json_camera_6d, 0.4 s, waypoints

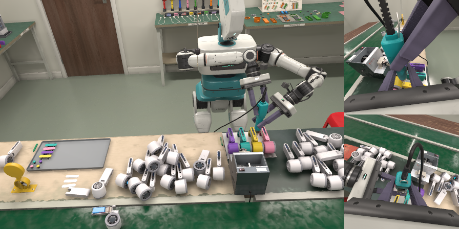R 412 -14 1235, 22 98 2, -96 22 -15, 45. L 407 39 1277, -77 60 19, -26 -58 77, 38. Base. Camera 1752, -6 -79 -61
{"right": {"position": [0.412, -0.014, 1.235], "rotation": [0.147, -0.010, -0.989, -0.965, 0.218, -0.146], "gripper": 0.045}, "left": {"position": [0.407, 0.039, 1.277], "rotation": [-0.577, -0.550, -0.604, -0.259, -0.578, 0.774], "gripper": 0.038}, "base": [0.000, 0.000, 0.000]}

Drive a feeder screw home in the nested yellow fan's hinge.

{"right": {"position": [0.412, -0.011, 1.235], "rotation": [0.148, -0.017, -0.989, -0.964, 0.221, -0.148], "gripper": 0.035}, "left": {"position": [0.405, 0.041, 1.282], "rotation": [-0.578, -0.550, -0.602, -0.251, -0.582, 0.773], "gripper": 0.028}, "base": [0.000, 0.000, 0.000]}
